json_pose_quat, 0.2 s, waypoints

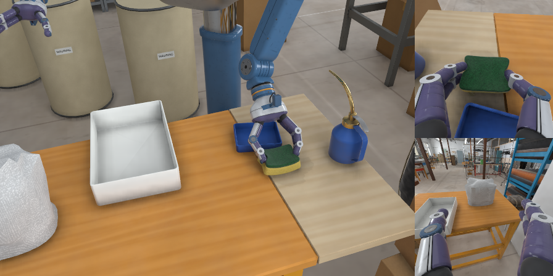R 630 -234 1125, 84 51 -18, 53 -84 9, 126, tips 0 -75 146, 12 74 147, -12 74 147. L 549 493 892, 58 53 -62, 68 -74 0, 68, tips 0 45 146, 12 -38 147, -12 -43 147. Camera 1258 711 1537, -67 -40 -63, -48 88 -5
{"right": {"position": [0.630, -0.234, 1.125], "rotation": [0.144, -0.729, -0.240, -0.624], "gripper": 0.126, "thumb": [0.000, -0.075, 0.146], "index": [0.012, 0.074, 0.147], "middle": [-0.012, 0.074, 0.147]}, "left": {"position": [0.549, 0.493, 0.892], "rotation": [0.159, -0.837, -0.327, -0.408], "gripper": 0.068, "thumb": [0.000, 0.045, 0.146], "index": [0.012, -0.038, 0.147], "middle": [-0.012, -0.043, 0.147]}}

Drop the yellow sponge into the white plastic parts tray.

{"right": {"position": [0.629, -0.233, 1.124]}, "left": {"position": [0.538, 0.496, 0.884], "rotation": [0.163, -0.833, -0.338, -0.406], "gripper": 0.054, "thumb": [0.000, 0.040, 0.145], "index": [0.012, -0.035, 0.147], "middle": [-0.012, -0.038, 0.147]}}
